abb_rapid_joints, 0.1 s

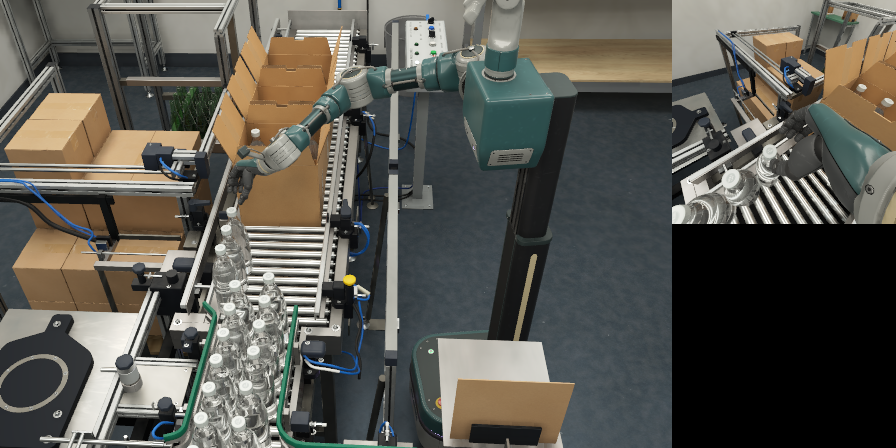R joints 73 22 -86 73 30 -80 133, 727 -84 288, 44 21 -88, 44 -90 0, 43, tips 15 18 125, 21 76 125, 4 76 125, -13 77 122, -28 78 109. Torso joints 833. Base. Camera 522 1422 1436, -3 -76 -65, -100 7 -3
MoveAbsJ [73.5,21.7,-86.4,73.2,29.6,-80.4,132.8], vmax, fine, tool0;
g_MoveTo 43.3;
Set_thumb [14.5,17.6,124.8];
Set_index [21.0,75.8,125.5];
Set_middle [3.9,75.9,125.4];
Set_ring [-12.9,76.7,121.9];
Set_little [-27.7,78.3,109.3];
Set_torso [833.4];
Set_base [0.0,0.0,0.0];

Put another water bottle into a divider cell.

MoveAbsJ [72.5,16.7,-87.4,65.7,28.6,-79.0,135.0], vmax, fine, tool0;
g_MoveTo 43.5;
Set_thumb [14.7,18.2,124.8];
Set_index [21.1,75.4,125.5];
Set_middle [3.9,75.5,125.2];
Set_ring [-12.9,76.8,121.9];
Set_little [-27.7,78.4,109.3];
